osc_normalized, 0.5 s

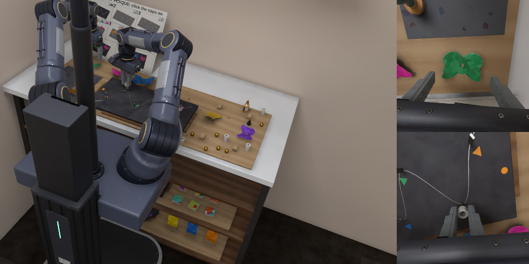R 484 141 915, -1 0 -100, 18 98 0, 17. L 607 394 920, 0 0 -100, 14 99 0, 95. Base. Camera -795 -530 1905, 74 18 -65, 34 -93 13

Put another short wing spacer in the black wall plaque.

[-0.008, 0.001, -0.038, 0.000, 0.000, 0.000, 0.76, 0.000, 0.000, 0.000, 0.000, 0.000, 0.000, -0.72, 0.000, 0.000, 0.000]
